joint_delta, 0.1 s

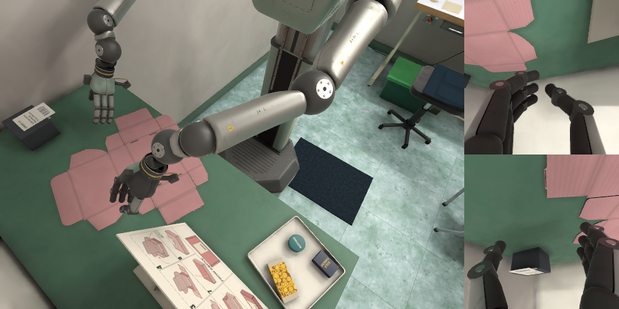R joints 44 55 -55 86 -52 -39 25, 642 -403 852, 48 -13 -87, 31 95 3, 120, tips 0 -69 145, 23 68 147, 0 68 147, -23 68 147. L joints 66 8 -57 44 -45 -28 -28, 822 20 942, 56 -30 -77, 50 86 3, 10, tips 0 15 145, 23 -13 146, 0 -13 146, -23 -13 146. Torso joints 795. Base. Camera 867 364 1577, -46 -30 -84, -63 78 7

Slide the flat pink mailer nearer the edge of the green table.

R501500501500498500501501t500500500i500500500m500500500r500500500 L467475532459512446518501t500500500i500499500m500499500r500499500 B500500500
